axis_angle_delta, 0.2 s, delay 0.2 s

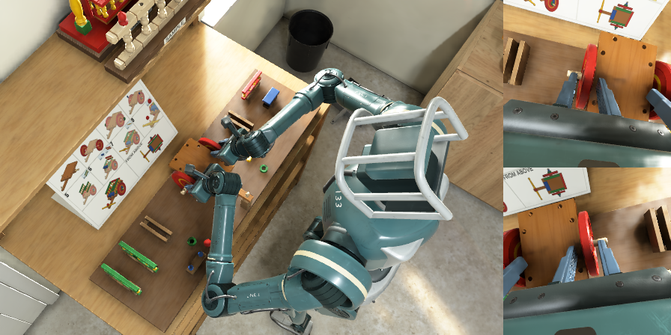R 509 -27 138, 58 1 -82, 0 -100 -1, 35. L 510 109 138, 58 -2 -81, -1 -100 1, 32. Base. Camera 140 535 1547, 16 -37 -92, -84 -54 7

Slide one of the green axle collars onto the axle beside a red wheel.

right position: -0.2 -0.1 0.2; rotation: -0.15 0.64 -0.76 0.1; gripper: 4.6
left position: -0.2 0.1 0.4; rotation: 0.12 0.61 0.78 0.1; gripper: 4.5
base: 0.0 0.0 0.0
